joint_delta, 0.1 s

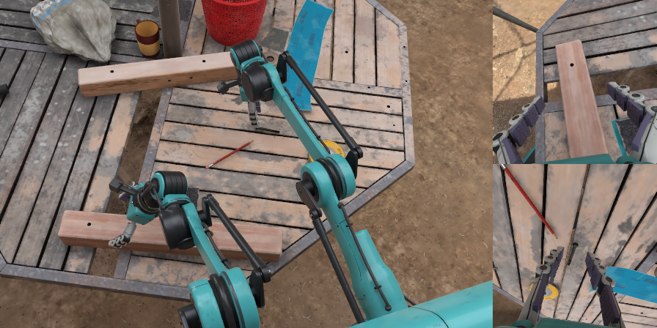R joints 14 73 95 -9 95 -60, 744 -393 72, -12 -13 -98, 72 -70 0, 46. L joints -17 38 131 -32 76 69, 670 120 108, 38 42 -82, 75 -67 0, 116. Torso joints 60. Camera 77 251 1307, 38 -36 -85, -62 -79 5

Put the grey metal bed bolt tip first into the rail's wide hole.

R502507548501496499486 L507539538501496494500
